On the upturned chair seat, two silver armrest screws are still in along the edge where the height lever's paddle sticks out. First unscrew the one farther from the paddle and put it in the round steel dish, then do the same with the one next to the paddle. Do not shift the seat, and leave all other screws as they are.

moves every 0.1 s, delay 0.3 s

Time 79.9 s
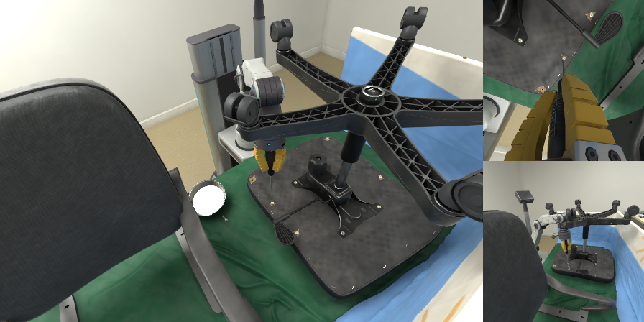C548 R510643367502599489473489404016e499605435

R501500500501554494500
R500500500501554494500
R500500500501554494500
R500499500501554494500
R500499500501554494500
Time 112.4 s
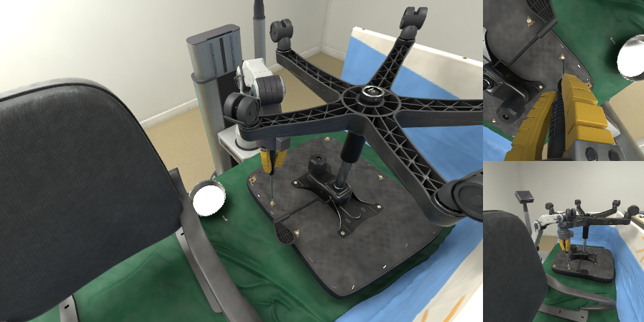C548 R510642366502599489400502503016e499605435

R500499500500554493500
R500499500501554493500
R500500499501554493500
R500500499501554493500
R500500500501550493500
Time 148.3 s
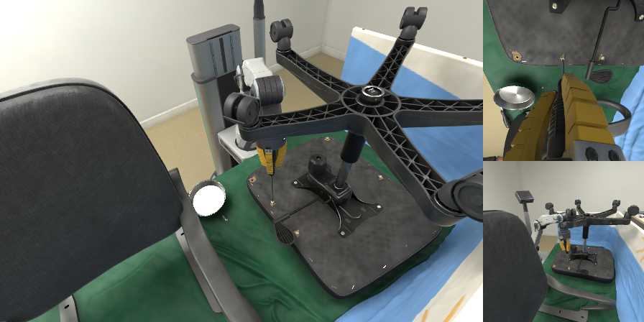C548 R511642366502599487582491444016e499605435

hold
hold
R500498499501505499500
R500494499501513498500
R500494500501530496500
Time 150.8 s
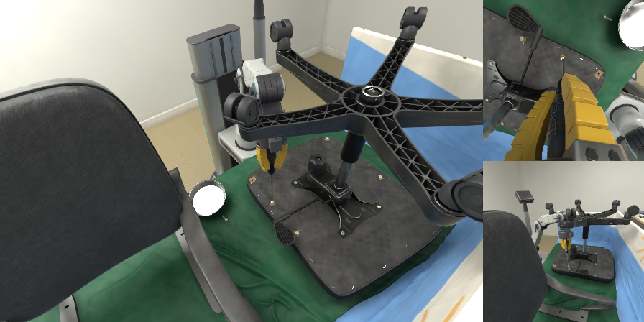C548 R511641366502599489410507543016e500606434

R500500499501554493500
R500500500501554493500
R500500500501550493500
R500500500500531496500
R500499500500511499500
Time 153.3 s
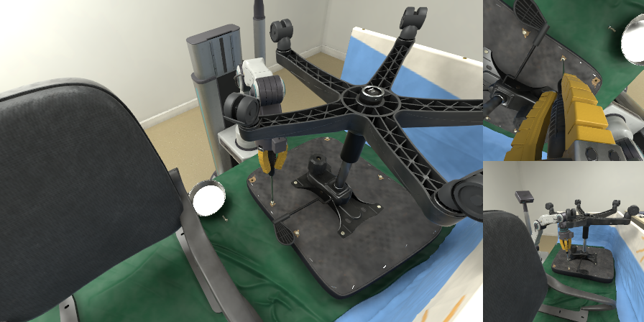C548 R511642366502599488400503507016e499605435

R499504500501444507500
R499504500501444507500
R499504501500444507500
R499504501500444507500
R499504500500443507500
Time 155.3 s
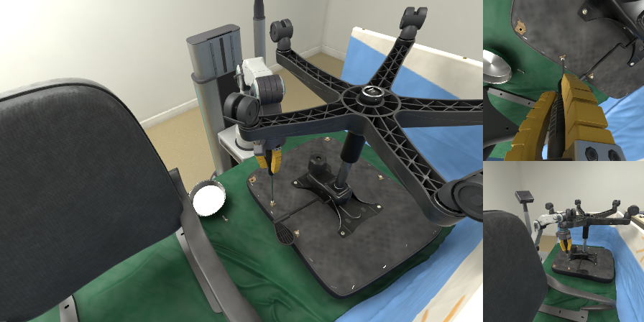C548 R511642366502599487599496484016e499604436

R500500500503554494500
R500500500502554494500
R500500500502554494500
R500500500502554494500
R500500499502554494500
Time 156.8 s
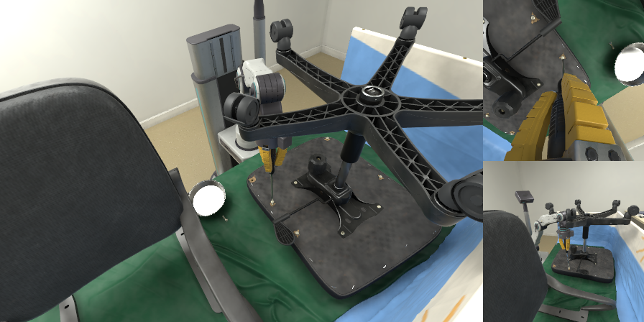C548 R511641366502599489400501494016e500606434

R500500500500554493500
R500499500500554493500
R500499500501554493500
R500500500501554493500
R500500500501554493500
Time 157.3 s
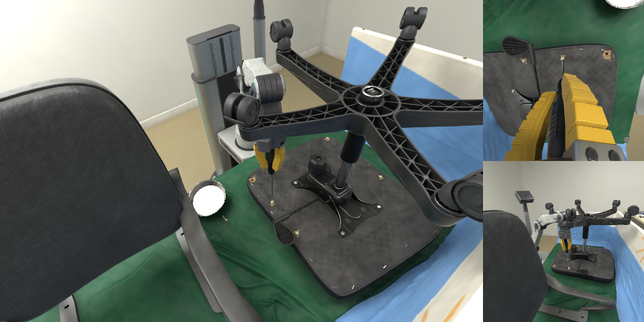C548 R511641366502599488443511582016e500605435

R499499500501550493500
R499499499500531496500
R500500499500511499500
R500500500500502500500
hold
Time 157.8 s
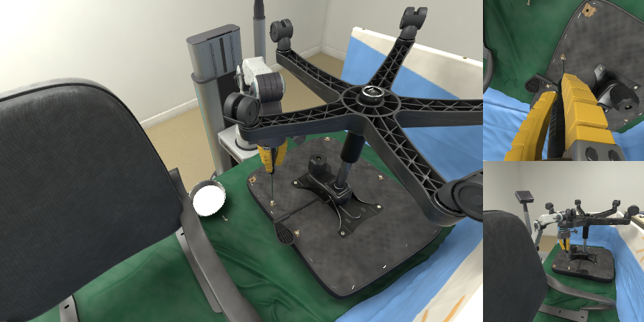C548 R511641366502599487535512593016e499605435

hold
R500501500
R500502500
R500504499
R500506499500496501500
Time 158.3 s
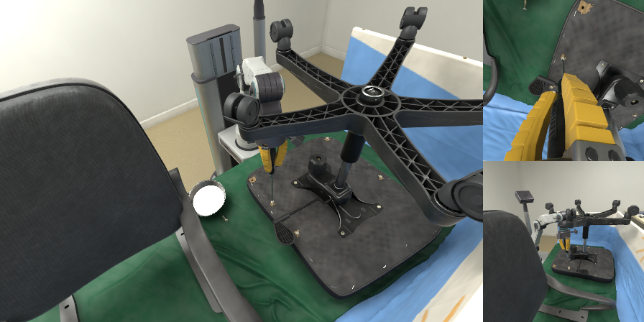C548 R511641366502599487539511592016e499605436

R500504499500477503500
R500502500500457506500
R500502499500447507500
R500502500500444507500
R500502500500444507500
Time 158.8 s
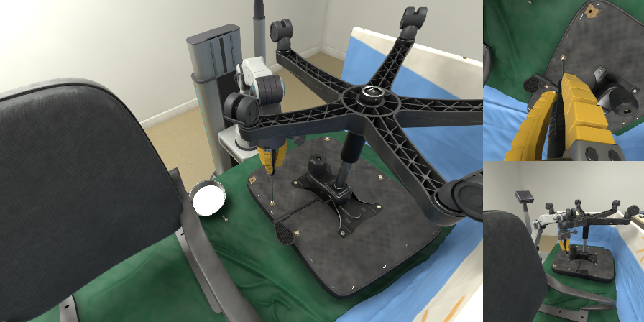C548 R511642366502599487516513598016e499604436

R500502500500444507500
R500502500500444507500
R500503501500444507500
R499503501500443507500
R499503501501443507500
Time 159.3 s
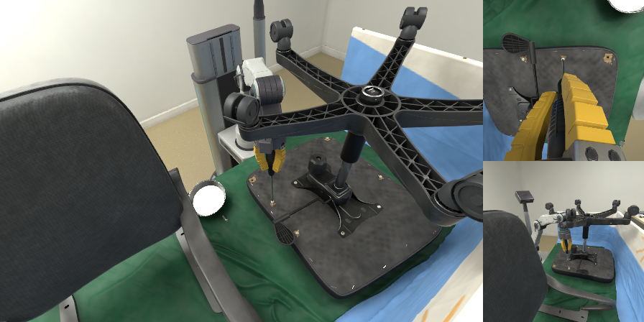C548 R511642366502599487424510564016e499605435

R499503500501444507500
R499503501501444507500
R499503501501444507500
R499503501501444507500
R499503501501443507500
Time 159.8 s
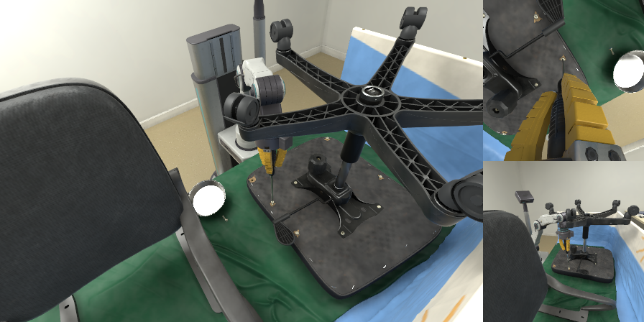C548 R511642366502599487406498467016e499605435

R499503501500443507500
R499503501500444507500
R499503500500444507500
R499503500500444507500
R499503500499444507500
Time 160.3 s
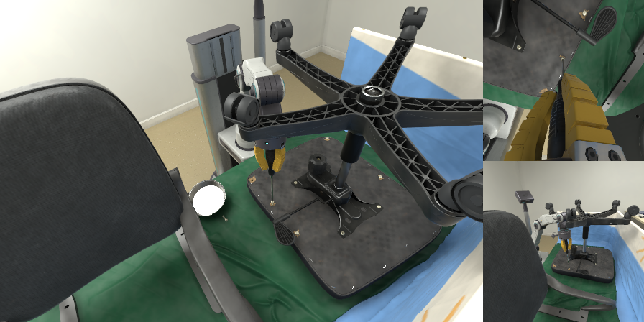C548 R511642366502599487482488402016e499605435

R499503500499444507500
R499503500499443507500
R499503499499443507500
R499503499499448507500
R499503499500467504500
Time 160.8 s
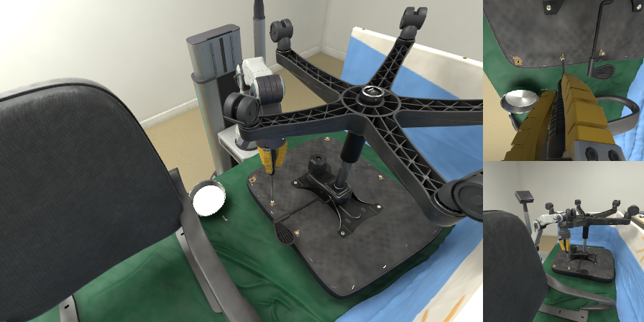C548 R511642366502599487575490435016e499604436

R499503499500487502500
hold
hold
R499499500501505499500
R499495500501513498500
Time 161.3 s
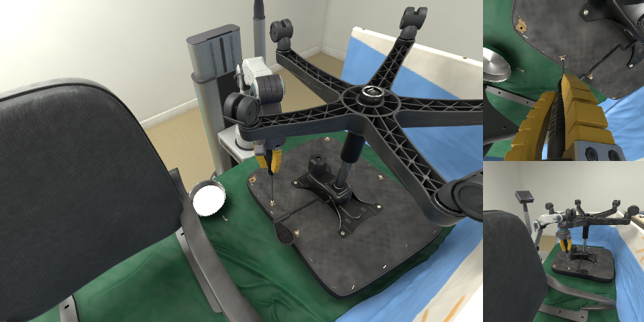C548 R511642366502599487599496490016e499604436

R499494500501530496500
R500497500501546494500
R500499500502552494500
R500500500503553494500
R500500500502554494500
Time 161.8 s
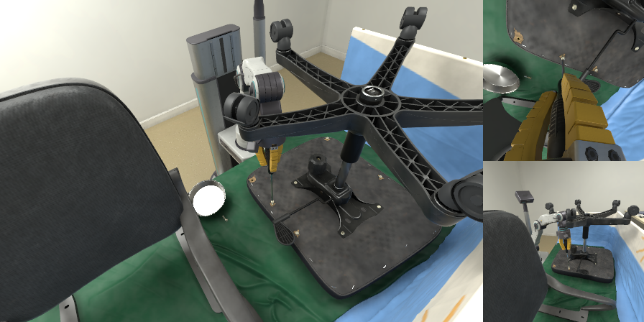C548 R510641366502599487594494467016e499605435

R500500500502554494500
R500500500502554494500
R500500500502554494500
R500500500502554494500
R500500500501554494500
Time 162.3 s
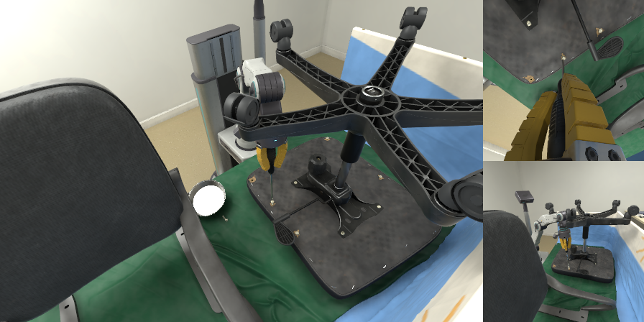C548 R510640366502599489512489401016e500606434

R500500500501554494500
R500499500501554494500
R500499500501554494500
R500500500501554494500
R500500500501554494500
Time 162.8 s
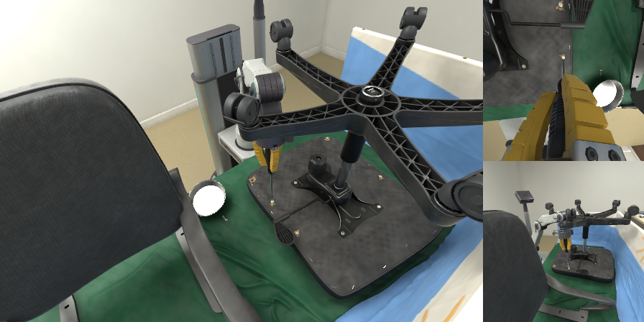C548 R510640367502599489422495438016e500606434

R500500500501554494500
R501500500501554494500
R501500500501554494500
R500500500501554493500
R499499500500554493500
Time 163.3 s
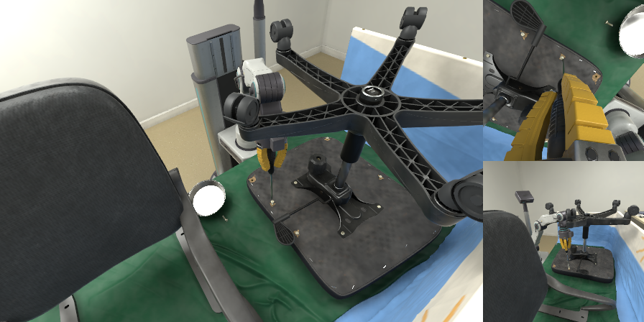C548 R510640367502599489406506534016e500606434

R499499500500554493500
R500499499501554493500
R500500499501554493500
R500500500501550493500
R500499500500532496500
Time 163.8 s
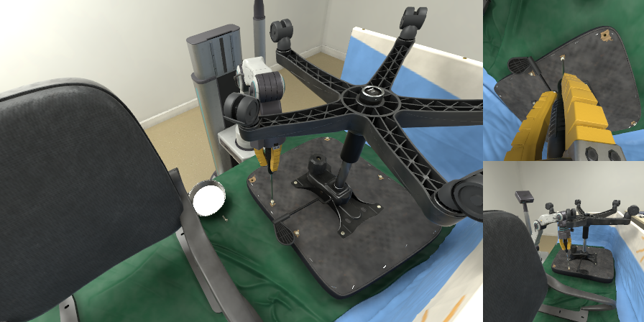C548 R510640367502599487481513597016e499605435

R500500500
hold
R500500500500500500500
hold
hold
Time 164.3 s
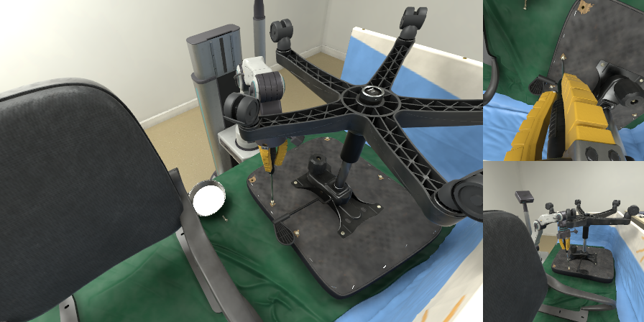C548 R511641366502599487539512592016e499605435

R499501500
R499502500
R500504499
R500506499500497501500
R500504500500477503500
R500502500500456506500
R500502499500447507500
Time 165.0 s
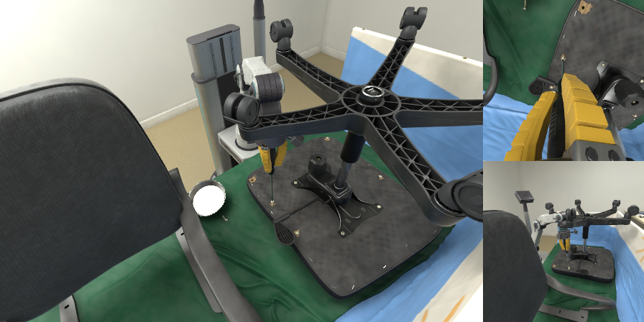C548 R510641366502599486539512591016e499604436

R500502500500445507500
R500502500500444507500
R500502500500444507500
R500502500501445507500
R499502501501444507500
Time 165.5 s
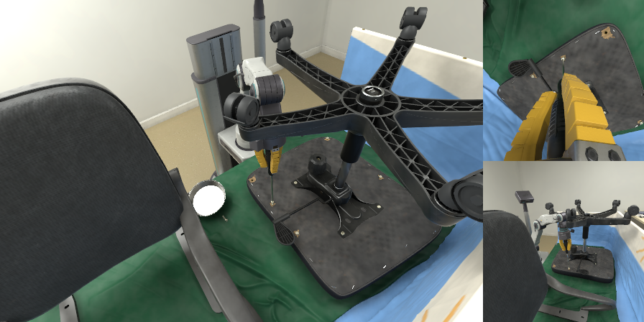C548 R511642366502599487466513593016e499604436

R499502501500444507500
R499502501501444507500
R499503501501444507500
R499503501501444507500
R499503501501444507500
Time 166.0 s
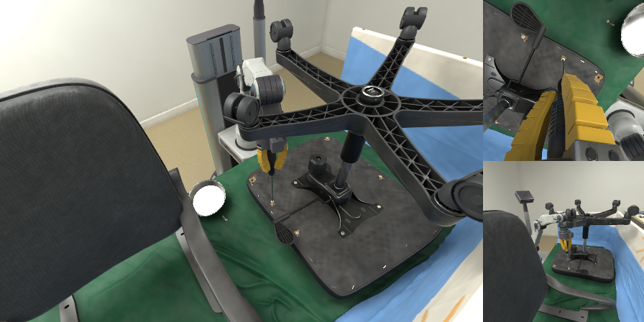C548 R511642366502599487402504517016e499605435

R499503501501445507500
R499503501500445507500
R499503501500444507500
R499503500500444507500
R499503500500444507500
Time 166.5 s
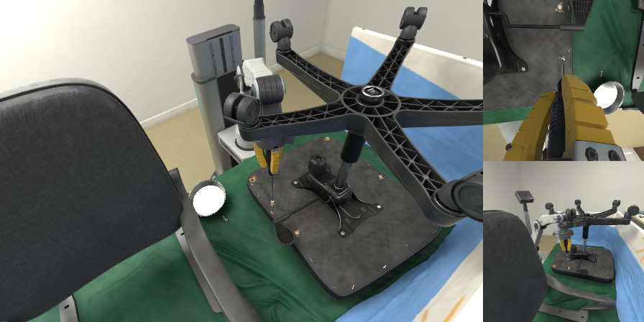C548 R511642366502599487435492424016e499605435

R499503500500444507500
R499503500500444507500
R499503500499444507500
R499503500499444507500
R499503500499445507500
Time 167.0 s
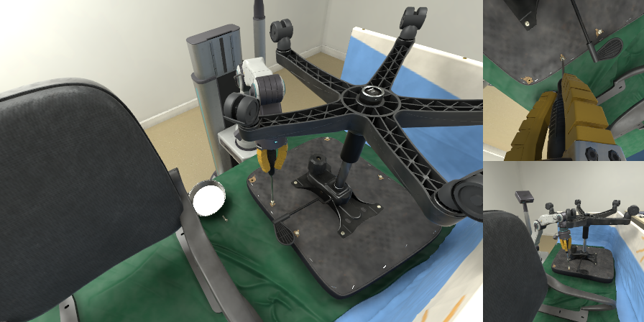C548 R511642366502599487533487407016e499605435

R499503499499448507500
R499503499500467504500
R499503499500488502500
hold
hold
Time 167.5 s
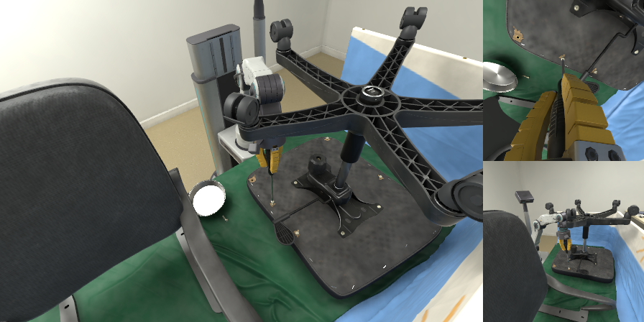C548 R511642366502599486598495480016e499604436

R499498499501505499500
R499494500501514498500
R499494501501530496500
R500497500502546494500
R500499500503553494500
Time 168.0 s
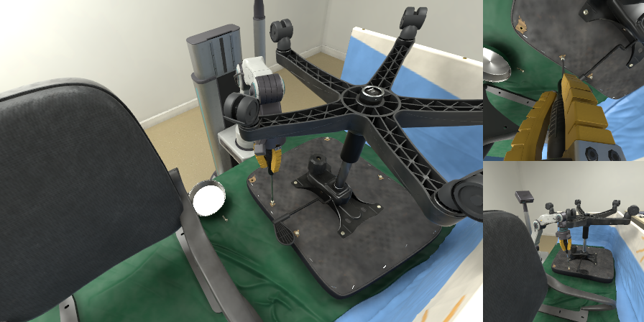C548 R511642366502599487599496487016e499605436

R500500500502553494500
R500500500502553494500
R500500500502554494500
R500500500502554494500
R500500500502554494500
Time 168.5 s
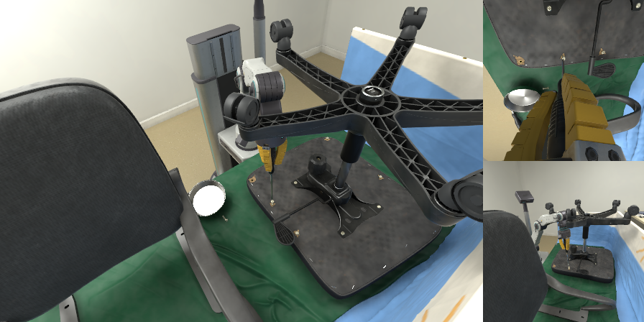C548 R510640366502599488559489420016e500605434

R500500500501554494500
R500500500501554494500
R500499500501554494500
R500500500502554494500
R500500500502554494500
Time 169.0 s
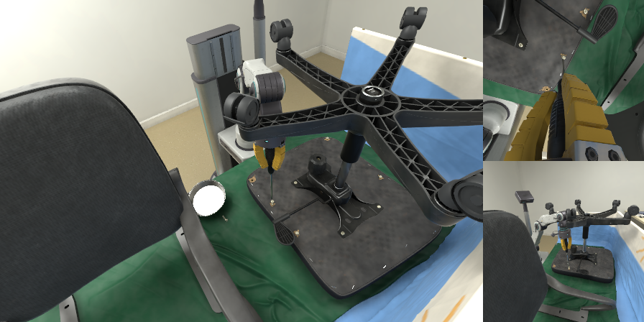C548 R510640367502599489472490405016e500606433

R500500499501554494500
R500500500501554494500
R500500500501554494500
R500499500500554494500
R500499500500554494500
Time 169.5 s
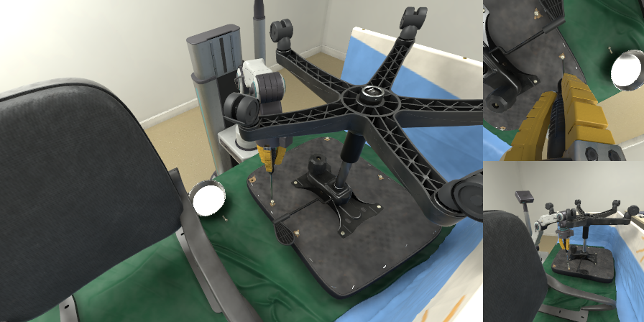C548 R510640366502599489401500484016e500606433

R500500500500554493500
R500500500501554493500
R500500500501554493500
R500500499501554493500
R500499500501554493500
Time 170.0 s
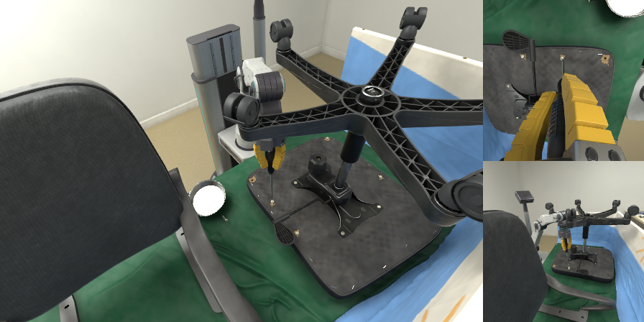C548 R510640367502599488435511575016e499605434

R500499500501551493500
R500500500500532496500
hold
hold
R500499500500500500500
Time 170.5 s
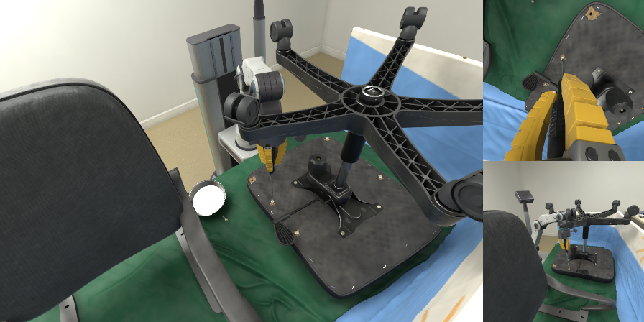C548 R511640367502599487529512595016e499605435

hold
R500500500
R500502499
R500503499
R500505499
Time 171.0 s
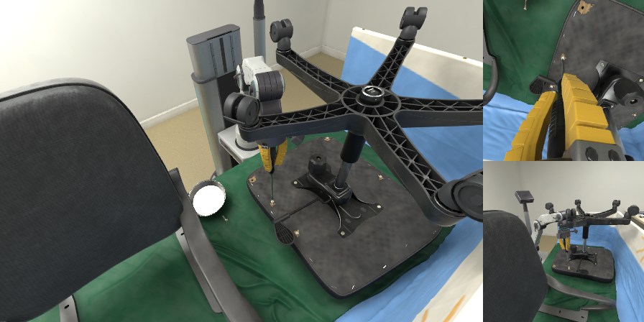C548 R511640367502599487539512591016e499605435

R500506499500497500500
R500504500500478503500
R500502500499456506500
R500502499500446507500
R500502499500444508500
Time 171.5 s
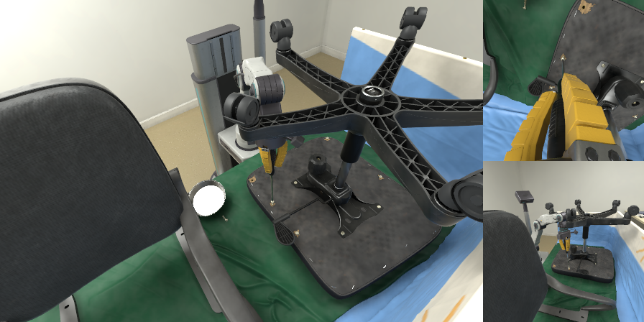C548 R511642366502599487537512592016e499604436

R500502500500444507500
R499502500500444507500
R499502500500444507500
R499502500500444507500
R499503500500444507500
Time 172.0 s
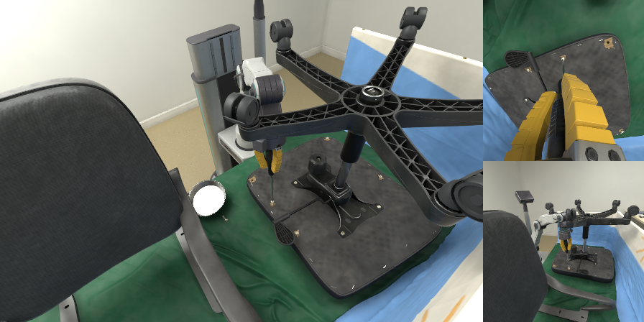C548 R511642366502599487447512584016e499605435

R499503500501443507500
R499503500501443507500
R499503501501444507500
R499503501500444507500
R499503501500444507500
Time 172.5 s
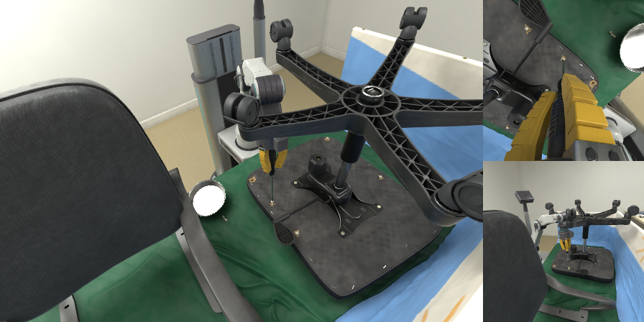C548 R511642366502599487400502497016e499605435

R499503500501443507500
R499503500501443507500
R499503501500444507500
R499503501499444507500
R499503500500444507500
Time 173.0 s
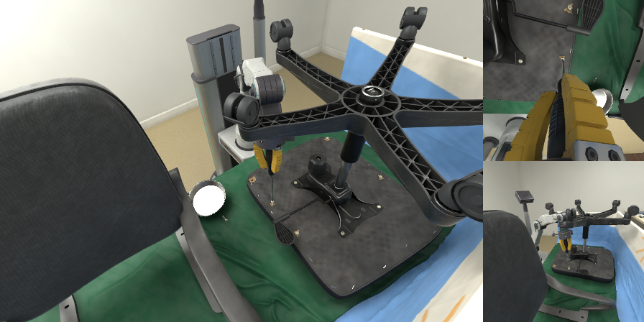C548 R511642366502599487452490413016e499605435

R499503500500444507500
R499503500499443507500
R499503500499443507500
R499503499499444507500
R499503499499448507500
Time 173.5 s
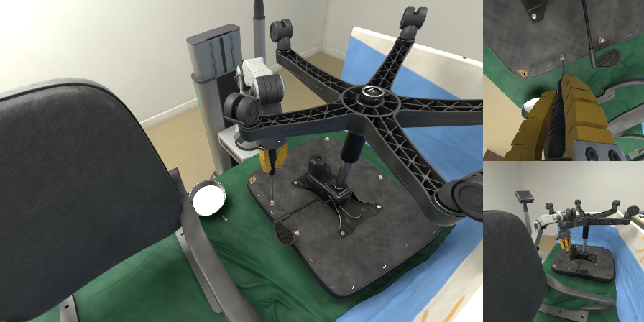C548 R511642366502599487551488415016e499605435

R499503499499467504500
R499503499500487502500
hold
hold
R499499500501505499500
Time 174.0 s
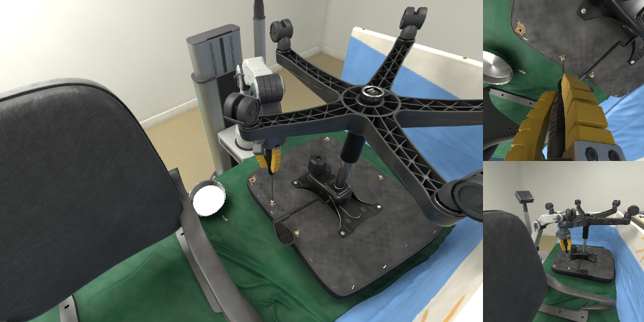C548 R511642366502599487599496487016e499604436

R499495500501513498500
R499494501501530496500
R500497500502545494500
R500499500502552494500
R500500500502554494500
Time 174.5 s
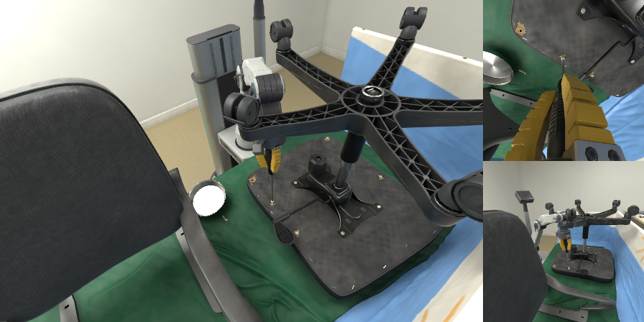C548 R510641366502599487598495481016e499605435

R500500500502554494500
R500500500502554494500
R500500500502554494500
R500500500502554494500
R500500500502554494500
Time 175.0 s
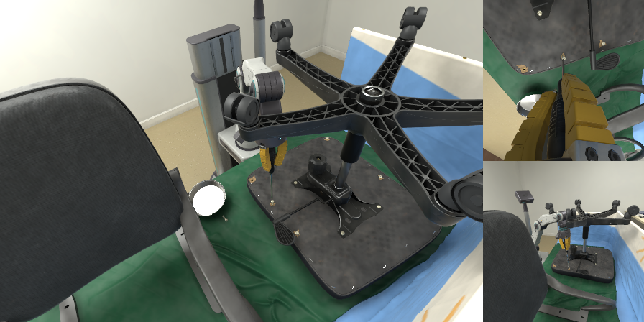C548 R510640366502599488541489410016e500606434

R500500500501554494500
R500500500501554494500
R500499500501554494500
R500499499501554494500
R500500499501554494500
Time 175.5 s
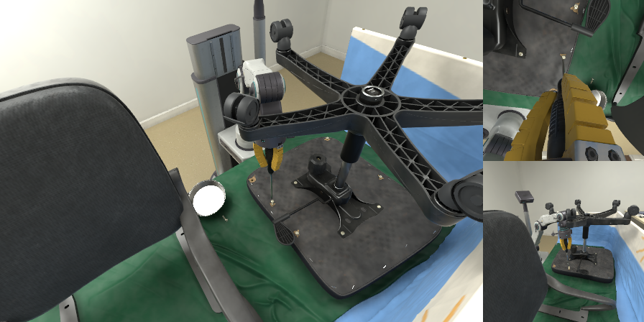C548 R510640367502599489444492418016e500606433

R500500500501554494500
R501500500501554494500
R501499500501554494500
R500500500501554494500
R500500500500554493500
